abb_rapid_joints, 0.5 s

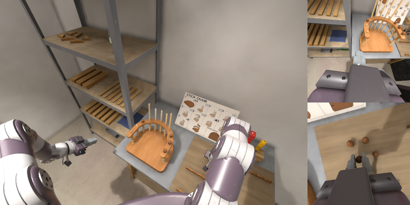R joints 46 69 29 83 0 -27 0, 355 -497 847, 30 -32 -90, -73 -69 0, 21. L joints 28 43 28 91 -93 -54 18, 511 222 1074, 50 -65 -57, -81 -59 -3, 0. Torso joints 896. Base. Camera 24 -19 1777, 71 -16 -69, -22 -98 0
T_ROB_R: MoveAbsJ [46.3,68.6,29.5,83.3,0.4,-27.1,-0.2], vmax, fine, tool0;
T_ROB_R: g_MoveTo 21.1;
T_ROB_L: MoveAbsJ [28.0,43.4,28.3,91.4,-92.8,-54.1,18.5], vmax, fine, tool0;
T_ROB_L: g_MoveTo 0.0;
Set_torso [896.2];
Set_base [0.0,0.0,0.0];

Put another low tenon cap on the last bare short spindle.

T_ROB_R: MoveAbsJ [35.7,50.6,31.5,98.1,0.1,-25.7,0.1], vmax, fine, tool0;
T_ROB_R: g_MoveTo 0.1;
T_ROB_L: g_MoveTo 0.4;
